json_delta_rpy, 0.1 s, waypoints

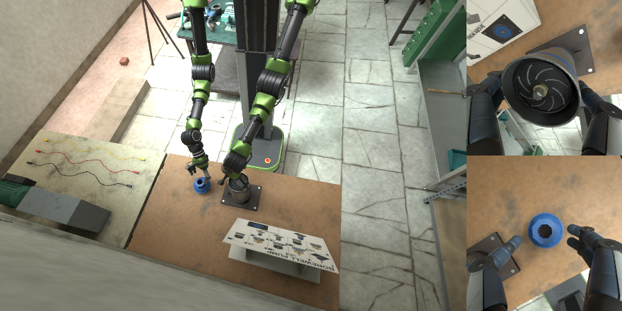R 659 -161 936, 36 -17 -92, -44 -90 0, 71, tips 0 -44 145, 12 44 146, -12 44 147. L 675 60 993, 15 24 -96, -46 -84 -28, 95, tips 0 57 145, 12 -54 146, -12 -55 146. Base. Camera 1019 225 1961, -44 -21 -87, -24 96 -10

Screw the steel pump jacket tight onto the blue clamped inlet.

{"right": {"position": {"x": 0.4, "y": 0.0, "z": -0.2}, "thumb": {"thumb_x": 0.0, "thumb_y": -0.5, "thumb_z": -0.1}, "index": {"index_x": 0.0, "index_y": -0.1, "index_z": 0.0}}, "left": {"position": {"x": -2.0, "y": 1.7, "z": 0.0}, "rotation": {"roll": 0.9, "pitch": 0.5, "yaw": -47.0}, "grip": 0.63, "thumb": {"thumb_x": 0.0, "thumb_y": -35.7, "thumb_z": -1.7}, "index": {"index_x": 0.0, "index_y": 27.8, "index_z": -0.3}, "middle": {"middle_x": 0.0, "middle_y": 26.4, "middle_z": -0.1}}, "base": {"forward": 0.2, "left": 0.2, "turn_left": 0.0}}
